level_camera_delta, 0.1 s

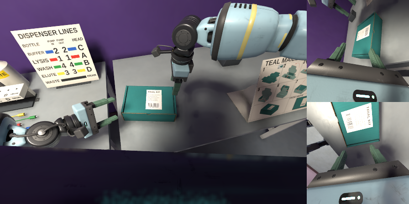R 85 395 354, -4 100 -3, 2 4 100, 70. L -155 422 254, 73 32 61, 0 89 -46, 70. Base. Head 2 56. Camera 594, 0 83 56, 100 0 0

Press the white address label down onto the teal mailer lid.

done
